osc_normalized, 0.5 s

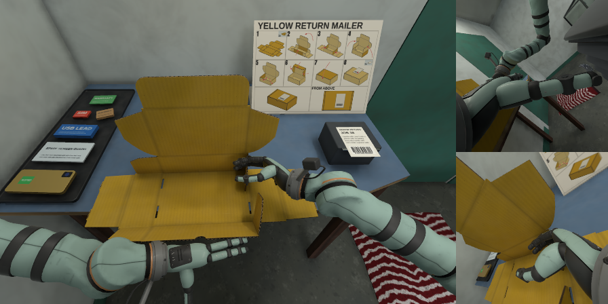R 485 -24 898, -7 99 -9, 94 4 -33, 43, tips 13 12 104, 17 67 106, 3 67 105. L 322 29 790, 13 -46 -88, -24 84 -48, 81, tips 92 12 56, 22 -121 81, 5 -129 86. Base. Head 0 35. Camera 192 1 1285, 67 0 -74, 0 -100 0

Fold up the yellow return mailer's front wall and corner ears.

[0.001, -0.002, 0.000, 0.000, 0.000, 0.000, -0.08, 0.000, 0.000, 0.000, 0.000, 0.000, 0.000, 0.000, 0.000, 0.000, 0.240, 0.077, 0.173, 0.367, 0.092, -0.043, -1.00, 0.000, 0.000, 0.000, 0.000, 0.000, 0.000, -0.032, -0.008, -0.018, 0.000, 0.000, 0.000, 0.000, 0.000]
